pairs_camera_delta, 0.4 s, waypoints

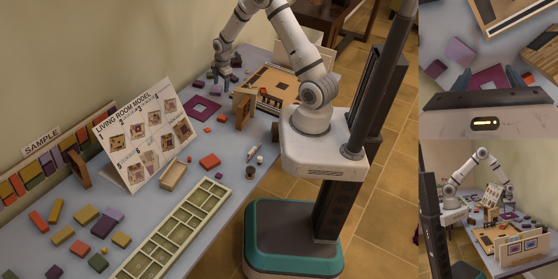R 59 -265 1801, 0 74 68, 57 56 -60, 75. Base. Camera 1102, 1 -73 -68

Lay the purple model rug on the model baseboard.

position x=-150 y=+45 z=-1 rotation rx=+0.2 ry=-15.5 rz=-13.5 | base forward=+0 left=+0 turn_left=+0.0
